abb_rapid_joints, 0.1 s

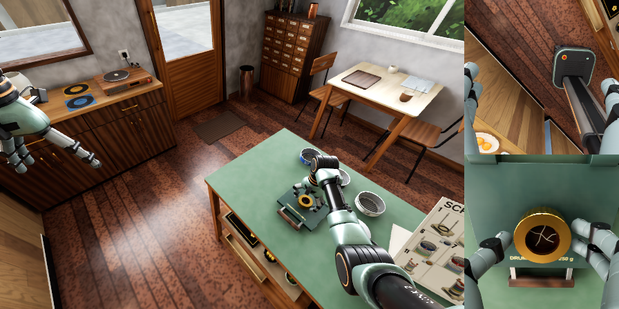R joints 27 10 65 9 -92 133, 556 -317 46, 0 0 -100, -73 -68 0, 63, tips 0 -41 145, 12 39 146, -12 39 146. L joints -5 143 117 -41 65 -73, 411 362 472, 0 0 -100, 0 -100 0, 126, tips 0 75 145, 12 -74 147, -12 -74 147. Torso joints 820. Base. Camera 134 -1 782, 69 -1 -72, -2 -100 0
T_ROB_R: MoveAbsJ [26.7,9.7,65.0,8.9,-91.9,133.1], vmax, fine, tool0;
T_ROB_R: g_MoveTo 63.3;
T_ROB_R: Set_thumb [0.0,-41.0,145.5];
T_ROB_R: Set_index [11.5,39.4,146.3];
T_ROB_R: Set_middle [-11.5,39.5,146.3];
T_ROB_L: MoveAbsJ [-4.6,143.1,116.6,-41.4,64.6,-72.7], vmax, fine, tool0;
T_ROB_L: g_MoveTo 126.1;
T_ROB_L: Set_thumb [0.0,75.1,145.4];
T_ROB_L: Set_index [11.5,-74.1,146.5];
T_ROB_L: Set_middle [-11.5,-74.1,146.5];
Set_torso [820.1];
Set_base [0.0,0.0,0.0];

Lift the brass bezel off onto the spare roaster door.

T_ROB_R: MoveAbsJ [26.6,9.7,65.0,8.9,-91.8,159.5], vmax, fine, tool0;
T_ROB_R: g_MoveTo 50.0;
T_ROB_R: Set_thumb [0.0,-34.1,145.5];
T_ROB_R: Set_index [11.5,35.0,146.3];
T_ROB_R: Set_middle [-11.5,35.0,146.3];
Set_base [-0.2,0.0,0.0];
